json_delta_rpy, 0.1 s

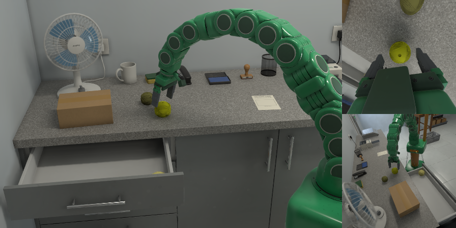R 807 31 989, 26 1 -97, 4 -100 0, 91. Camera -233 1212 1716, 57 -68 -45, -77 -63 -3

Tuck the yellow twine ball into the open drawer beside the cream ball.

{"arm": {"position": {"x": 2.6, "y": 0.8, "z": -13.6}}}
